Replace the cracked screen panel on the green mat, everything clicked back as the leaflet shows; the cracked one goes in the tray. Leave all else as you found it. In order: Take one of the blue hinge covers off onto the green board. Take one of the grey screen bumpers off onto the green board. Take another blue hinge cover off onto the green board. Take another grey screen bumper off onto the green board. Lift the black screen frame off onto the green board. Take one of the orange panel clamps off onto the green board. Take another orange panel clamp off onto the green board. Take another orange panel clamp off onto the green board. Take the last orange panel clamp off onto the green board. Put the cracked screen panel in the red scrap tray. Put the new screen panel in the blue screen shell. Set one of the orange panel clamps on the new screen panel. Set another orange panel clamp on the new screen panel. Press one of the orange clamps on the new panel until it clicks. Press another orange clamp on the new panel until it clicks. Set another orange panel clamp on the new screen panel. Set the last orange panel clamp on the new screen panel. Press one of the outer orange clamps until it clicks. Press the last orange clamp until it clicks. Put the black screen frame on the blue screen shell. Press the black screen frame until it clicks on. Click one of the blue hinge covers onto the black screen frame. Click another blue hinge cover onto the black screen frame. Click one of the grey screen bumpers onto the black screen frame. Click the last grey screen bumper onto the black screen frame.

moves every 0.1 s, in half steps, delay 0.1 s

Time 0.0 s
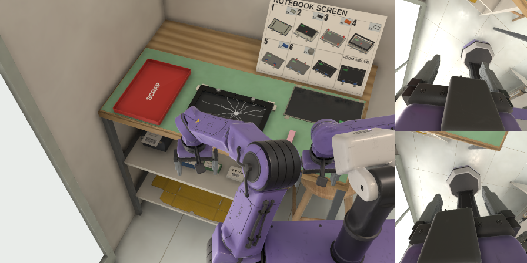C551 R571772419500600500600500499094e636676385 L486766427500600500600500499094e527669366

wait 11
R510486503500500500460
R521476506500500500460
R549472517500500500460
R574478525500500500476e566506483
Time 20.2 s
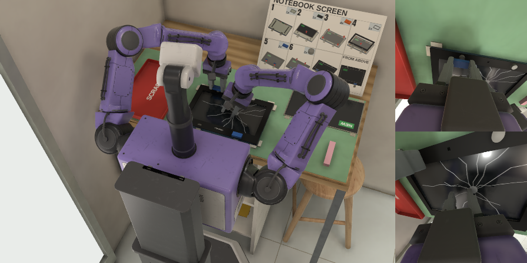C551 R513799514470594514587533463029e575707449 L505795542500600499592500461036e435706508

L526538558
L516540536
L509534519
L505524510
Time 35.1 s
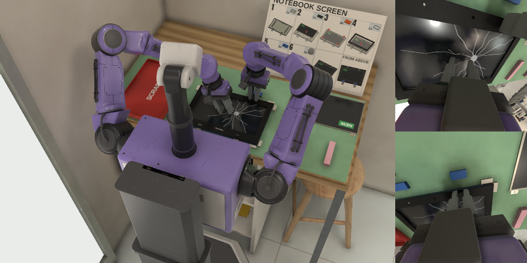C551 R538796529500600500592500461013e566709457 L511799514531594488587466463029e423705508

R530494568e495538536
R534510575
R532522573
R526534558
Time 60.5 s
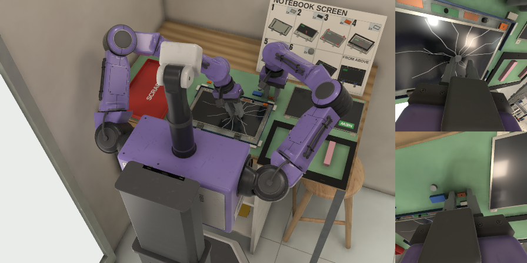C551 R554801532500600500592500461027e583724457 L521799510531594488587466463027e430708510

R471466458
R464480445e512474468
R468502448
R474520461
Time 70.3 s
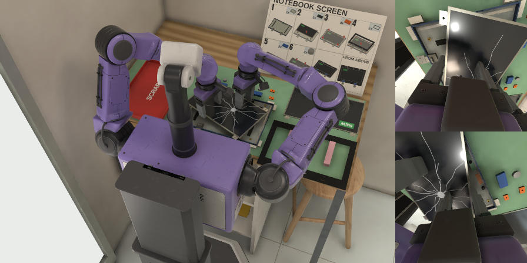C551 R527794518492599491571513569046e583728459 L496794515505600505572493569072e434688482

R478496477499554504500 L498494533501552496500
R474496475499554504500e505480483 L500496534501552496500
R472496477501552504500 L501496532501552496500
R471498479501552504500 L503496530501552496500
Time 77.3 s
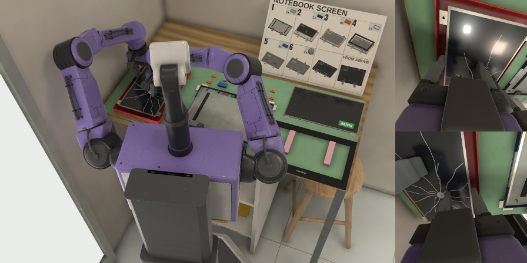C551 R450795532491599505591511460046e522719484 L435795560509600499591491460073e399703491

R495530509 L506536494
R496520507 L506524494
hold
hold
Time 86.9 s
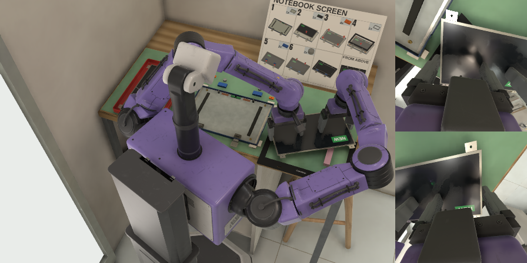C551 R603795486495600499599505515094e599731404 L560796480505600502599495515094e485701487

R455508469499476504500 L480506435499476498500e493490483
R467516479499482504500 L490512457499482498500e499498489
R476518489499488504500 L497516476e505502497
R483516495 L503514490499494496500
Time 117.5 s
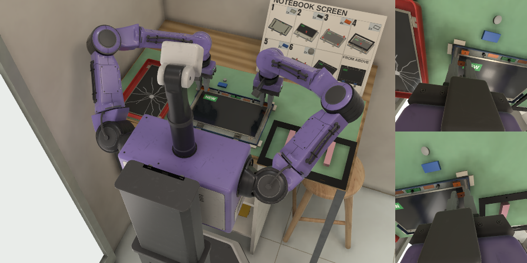C551 R546795515500600501592500461017e587716445 L489795539500600500593500462017e415710512

R441500377e510472447 L453500375e445472460
R446500389e506476454 L455500386
R453502402e503480461 L460502398498502499500
R460508419e502486473 L467508417
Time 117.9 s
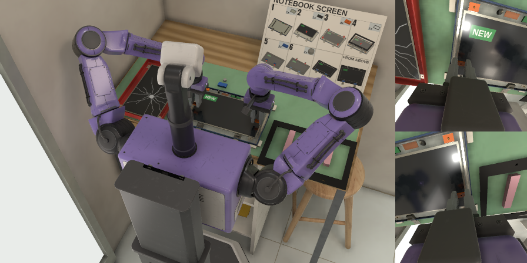C551 R537795496500600501592500461017e589711436 L482795520500600501592500462017e406705506

R469514436 L474514434
R479520458 L484520455
R489522476 L491522474
R495518490 L497518489
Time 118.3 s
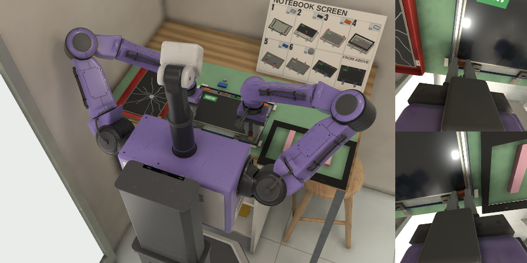C551 R531797484500600500592500461017e589709432 L477797508501600500592499461017e402704502

hold
hold
hold
hold
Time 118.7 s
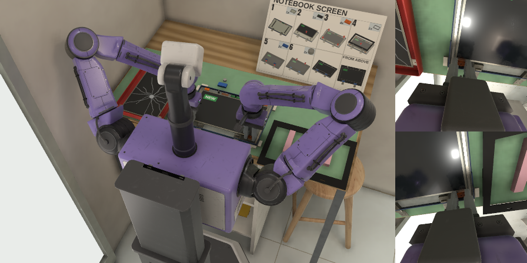C551 R531799483500600500592500461017e589709433 L477799506500600500592499461017e403704503

R500502500 L500502500
R502504501 L500504500
R502510501 L498508499
R501512498 L498512499
R501510498
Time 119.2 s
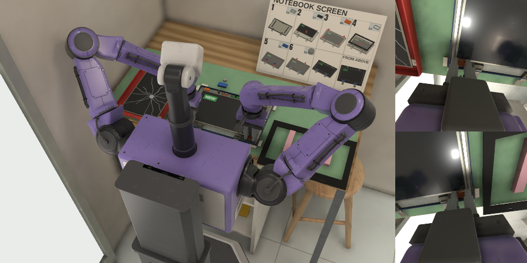C551 R531800483500600500592500461017e589710433 L477799506501600500592499461017e403704503

R500506500
R500504500
L500502500
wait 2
R500504500500500500510 L500502500499500502510
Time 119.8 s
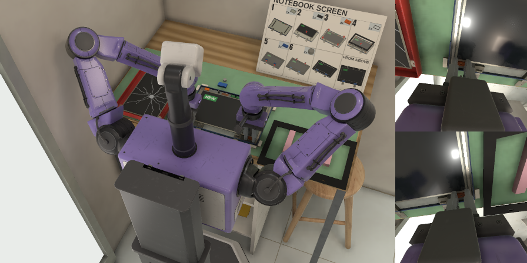C551 R531800483500600500592500461017e589710434 L477800506501600500592499461017e403704503

R500504500500500500507 L500502500499500502507
hold
hold
R500498500 L500496500
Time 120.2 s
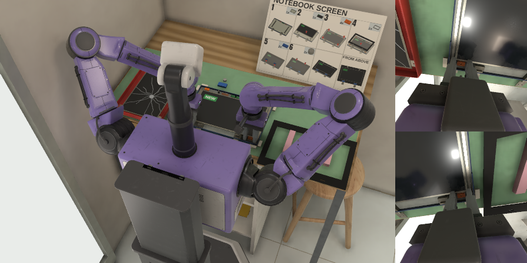C551 R531801483500600500592500461024e589710434 L477801506500600500592500461024e404704503

R500490500 L502488501
R500486500 L502484501
R500486500
hold
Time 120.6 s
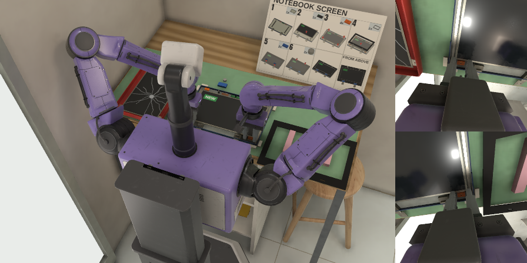C551 R531799483500600500592500461024e589709433 L477799506500600500592500461024e404703503

L500498500
hold
hold
R500500500500500500476 L500500500500500500476
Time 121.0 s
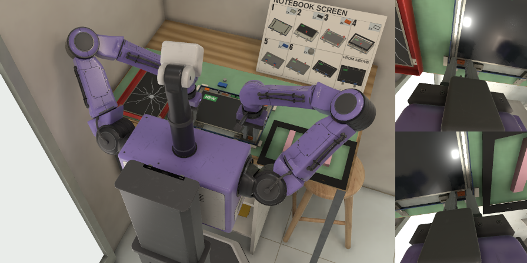C551 R531799483500600500592500461024e589709433 L477799506500600500592500461024e403703502

hold
hold
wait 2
R500506500 L500506500
R500512500 L500512500
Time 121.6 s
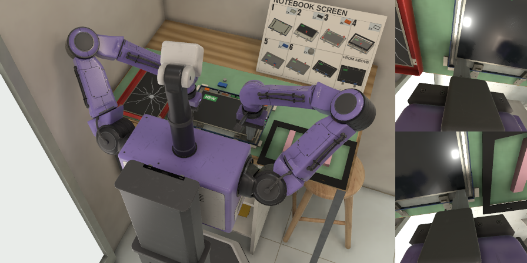C551 R531799483500600500592500461000e589709433 L477799506500600500592500461000e404703502

R500522500e503510511 L500522500
R500526500e504512514 L500526500
L498524499
L498522499
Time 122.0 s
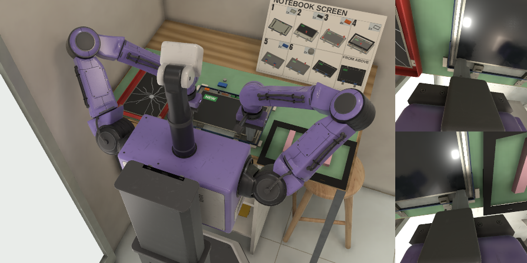C551 R531800483500600501592500461000e589710434 L477800506500600500592500461000e404703503

R500514500 L498512499
R500506500 L498506499
R500504500 L498504499
hold
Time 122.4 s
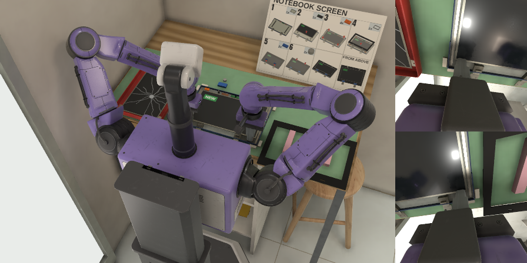C551 R531800483500600501592500461000e589710434 L477800506500600500592500461000e404703503

hold
L498504499500500500500
hold
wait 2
R500500500500502500529 L498500499
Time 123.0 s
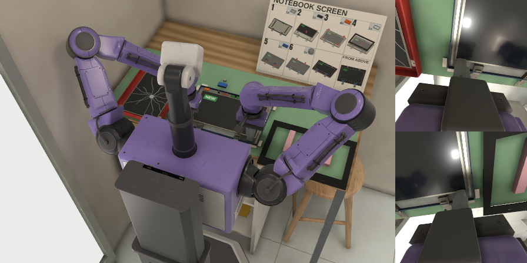C551 R531800483500600500592500461000e589710434 L477800506500600500592500461000e404703503

R501494498 L498494499
R507480496 L500492500e494504500
R521468494500500500500 L500488500
R549470484 L500488500
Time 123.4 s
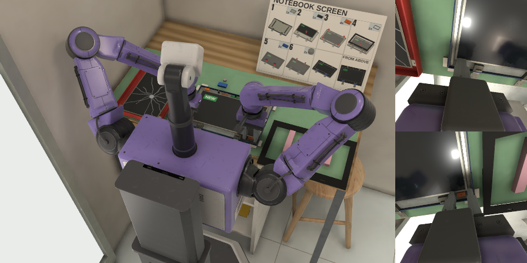C551 R531799483500600500592500460029e589710433 L477799506500600500592500461000e404703502

R579480474e551528422 L500486500
R609490464e565550398 L500484500
R626496459e570570381 L501482502
R635500454e561586374 L498482506
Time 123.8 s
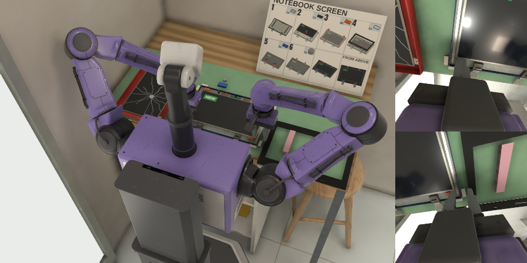C551 R541795480500600501592501461029e596713422 L477797507500600500592500461000e402703502

R636500452e554604372 L497482510
R636500452e546630378 L494484513
R635502454e534650389 L493486515
R637504454e518658401 L495488515
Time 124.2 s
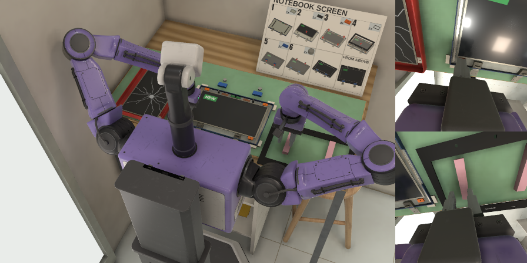C551 R563795473499600501592501461029e606729401 L476794508500600500592500461000e401703501

R640504453e500652416 L495492515
R640504453e489634428 L493494515
R638502452 L494496513
R629502454497500497500 L494496513
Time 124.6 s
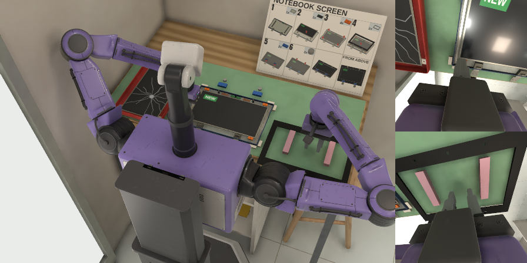C551 R584795466499600501592502461029e607754386 L476793510500600500592500461000e399704501

R617502458 L494496513
R601504464 L495498511
R584506471 L495500509
R561512479 L498500508
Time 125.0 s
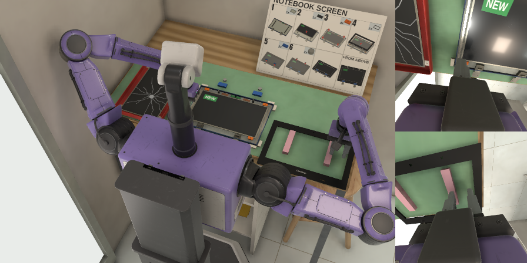C551 R603795459499600501592501461029e604766379 L475792512500600500592500461000e398704501

R540518487e493508488 L498500506
R521516492e496500493 L499500504
hold
hold
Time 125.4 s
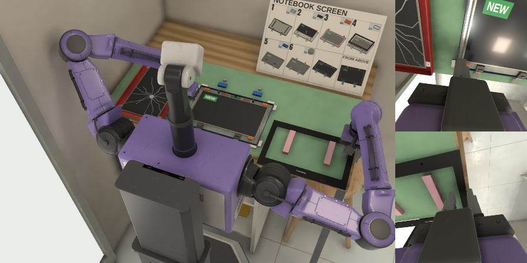C551 R611798457499600500592501461029e603768377 L474792513500600500592500461000e398704501

hold
hold
R502510501
R502520501
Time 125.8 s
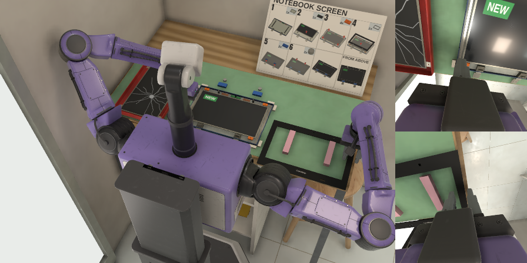C551 R612798456500600500592500461029e603768377 L474792513500600500592500461000e398704501

R502526501
R500524500
R500516500
hold
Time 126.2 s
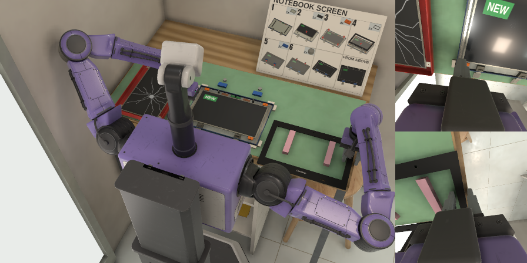C551 R612801457500600500592500461029e602769376 L474792513500600500592500461000e398704501

hold
hold
hold
R500500500500500500471
hold
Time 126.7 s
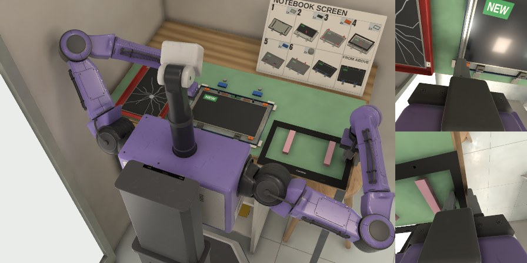C551 R612802457500600500592500461029e602769376 L474792513500600500592500461000e398704501

hold
hold
R500490500
R500474500
R484462512
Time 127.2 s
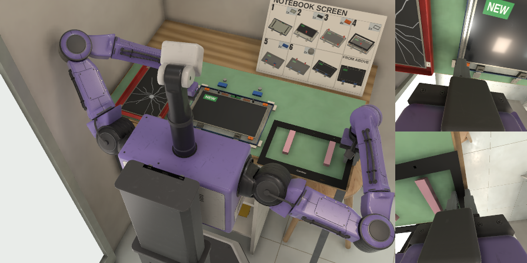C551 R612802457500600500592500461018e602769376 L474792513500600500592500461000e398704501

R455462530
R425472552
R401484570
R388494579
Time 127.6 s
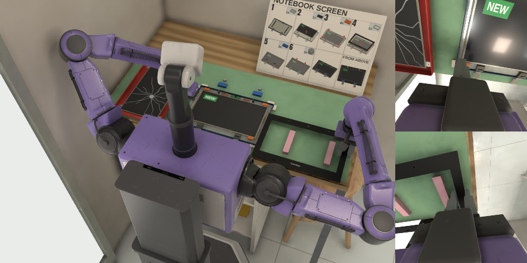C551 R605796462500600499592499461018e604763379 L474792513500600500592500461000e398704501

R381498583
R378500584
R378500584
R378500584
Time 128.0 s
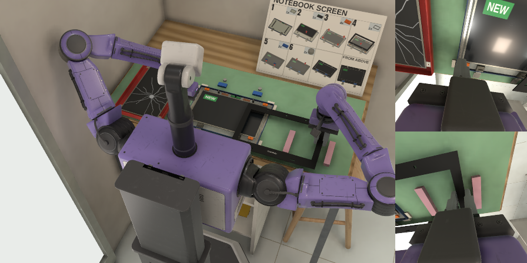C551 R587796474501600499592499461018e608746392 L474792513500600500592500461000e398704501

R378500586
R379500587e467416630
R380500585e458432629
R386502580e454448622
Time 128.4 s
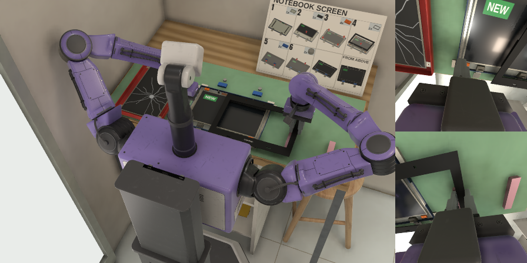C551 R568796488501600499592499461018e605728412 L474792513500600500592500461000e398704501

R394500572e452460609
R409500564e453472592
R423500554e458480575
R442502541e466488557
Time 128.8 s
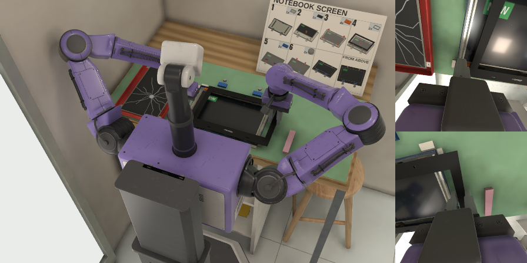C551 R552796499501600499592499461018e598720430 L474792513500600500592500461000e398704501

R460508528e478496539
R478510516
hold
R497504503
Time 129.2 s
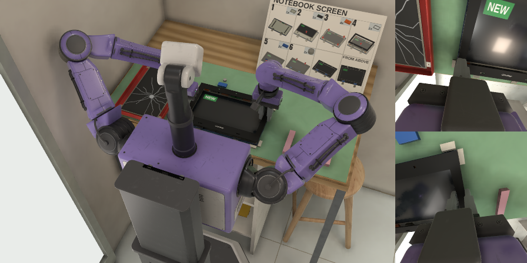C551 R546797503500600500592500461018e593719438 L474792513500600500592500461000e398705501

hold
hold
L502504507
R498502501 L505508516
R498506501 L511512526
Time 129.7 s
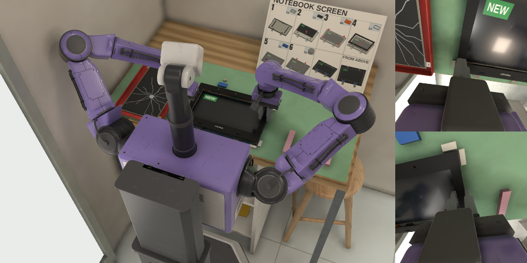C551 R545797504500600500592500461018e593719439 L474792514500600500592500461000e398705501

R498510501 L513514533
R500512500 L513516533
R500512500 L512514529
hold
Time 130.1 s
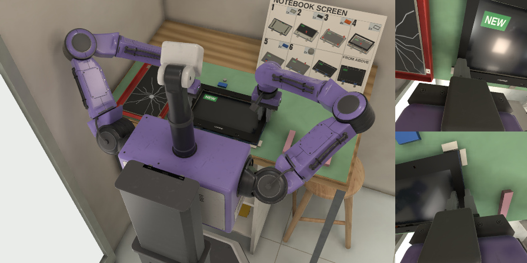C551 R545799504500600500592500461018e593719439 L476795518500600500592500461000e401705503

hold
L501502504
R500502500
hold
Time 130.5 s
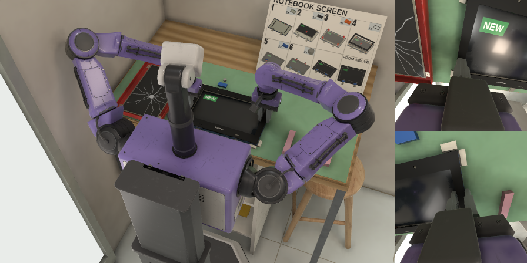C551 R545800504500600500592500461018e593720440 L477796520500600500592500461000e402706504

hold
R500500500 L503510509
R500502500 L507518517e509512517
R500504500 L507524517
R500508500 L505522512
